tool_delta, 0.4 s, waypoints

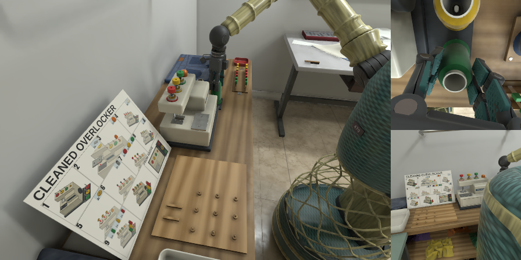R 105 520 930, 1 100 0, 46 0 89, 48. Base. Camera 617, 0 66 75, 100 0 0

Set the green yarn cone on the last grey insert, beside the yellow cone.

R500500504500500500495 B500500500
